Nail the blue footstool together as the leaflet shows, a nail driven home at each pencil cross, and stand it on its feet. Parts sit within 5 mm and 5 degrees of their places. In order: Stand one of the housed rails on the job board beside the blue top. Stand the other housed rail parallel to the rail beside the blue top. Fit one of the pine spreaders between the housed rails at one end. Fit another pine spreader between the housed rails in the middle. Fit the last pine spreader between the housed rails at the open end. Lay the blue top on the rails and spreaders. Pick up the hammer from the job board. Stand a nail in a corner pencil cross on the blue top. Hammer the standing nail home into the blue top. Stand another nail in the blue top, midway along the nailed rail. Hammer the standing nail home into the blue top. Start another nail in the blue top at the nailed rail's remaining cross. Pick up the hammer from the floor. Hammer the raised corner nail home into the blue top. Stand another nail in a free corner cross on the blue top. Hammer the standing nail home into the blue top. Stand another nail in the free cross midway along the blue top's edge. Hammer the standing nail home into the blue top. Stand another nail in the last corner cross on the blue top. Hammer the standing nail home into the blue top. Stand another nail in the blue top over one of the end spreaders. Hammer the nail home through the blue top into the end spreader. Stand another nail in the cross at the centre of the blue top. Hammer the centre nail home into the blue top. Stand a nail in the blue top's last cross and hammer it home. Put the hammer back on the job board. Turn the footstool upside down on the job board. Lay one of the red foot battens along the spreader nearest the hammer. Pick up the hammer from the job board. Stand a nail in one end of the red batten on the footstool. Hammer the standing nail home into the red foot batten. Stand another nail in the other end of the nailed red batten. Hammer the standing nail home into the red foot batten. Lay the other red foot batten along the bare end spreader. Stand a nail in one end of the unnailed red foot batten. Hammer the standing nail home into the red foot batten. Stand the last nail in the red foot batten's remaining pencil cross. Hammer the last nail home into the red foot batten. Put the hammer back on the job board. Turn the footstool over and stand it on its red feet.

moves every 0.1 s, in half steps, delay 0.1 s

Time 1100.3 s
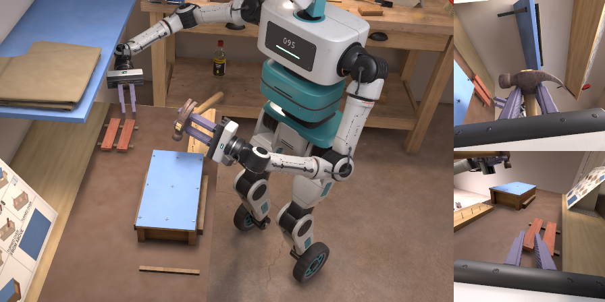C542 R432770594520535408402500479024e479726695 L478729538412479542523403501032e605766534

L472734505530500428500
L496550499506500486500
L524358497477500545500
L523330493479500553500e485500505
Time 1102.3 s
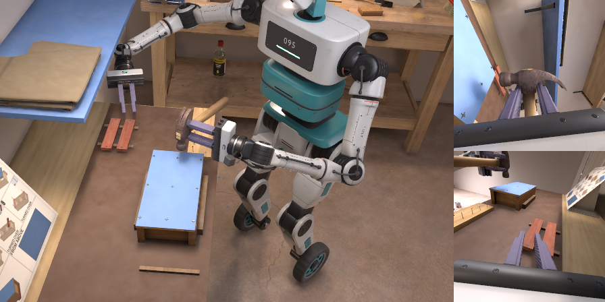C542 R432770593520535408402500479024e479725695 L478738539409501541500400501032e610761523

hold
hold
hold
R500482500 L523490499500504500500
R500460500 L549484495502508499500
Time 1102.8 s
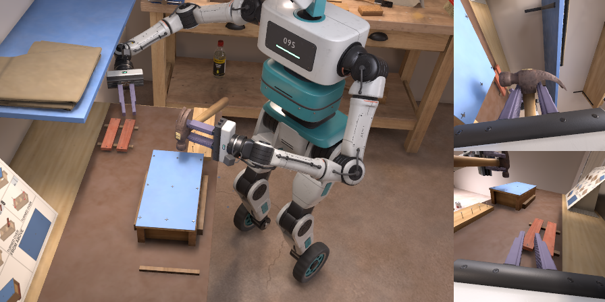C542 R432770594520535408402500479024e479725696 L479737539409500542500400501032e611761523

R500440500 L574476489502510499500
R503434501 L589472489501514502500
R503440501 L597470488501516502500
R500452500 L599468488500516500500
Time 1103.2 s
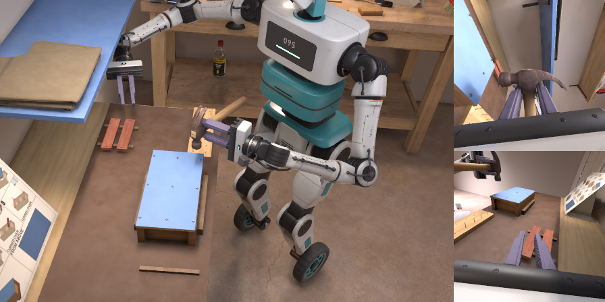C542 R432757594520535408402500479024e479719699 L496732537413500549500400500032e625759520

R500474500 L599468488500516500500
L595470489500516500500
L577474490501512502500
R500500500 L557480494501510502500
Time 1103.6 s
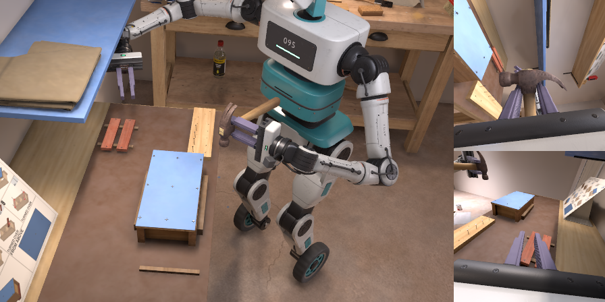C542 R432753594520535408402500479024e479717700 L516726534419500558500400500032e637755518

L532488496
hold
hold
hold
